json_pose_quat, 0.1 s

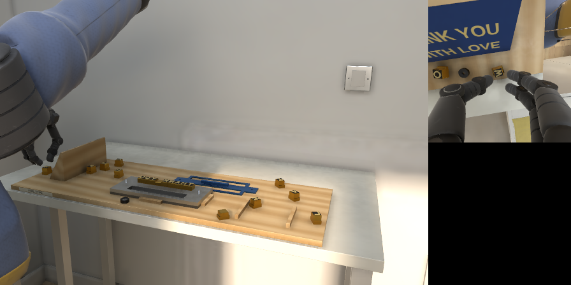R 598 321 71, -6 -2 -100, -99 11 6, 26, tips 0 -25 176, 15 24 178, -15 23 178. Base. Camera -232 -723 447, 87 42 -26, 44 -90 1
{"arm": {"position": [0.598, 0.321, 0.071], "rotation": [0.030, 0.668, -0.744, -0.012], "gripper": 0.026, "thumb": [0.000, -0.025, 0.176], "index": [0.015, 0.024, 0.178], "middle": [-0.015, 0.023, 0.178]}, "base": [0.000, 0.000, 0.000]}

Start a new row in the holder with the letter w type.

{"arm": {"position": [0.599, 0.320, 0.070], "thumb": [0.000, -0.024, 0.177]}}
